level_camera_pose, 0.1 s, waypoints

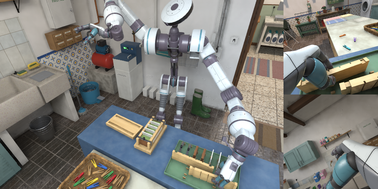R -438 356 1216, -85 30 -44, -53 -39 75, 119, tips 21 -14 152, 30 130 154, 6 130 155. L 360 961 511, -31 94 15, 43 0 90, 12, tips 21 -40 153, 30 -73 155, 6 -74 154. Base. Camera 1024, -3 58 81, 100 5 0
R390589554415530456447461575119t500500500i500500500m500500500 L590740378469594515543500590012t500500500i500500500m500500500 B500500500

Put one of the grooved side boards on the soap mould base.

L590740378468594514542501591000t502477492i500514494m500507497
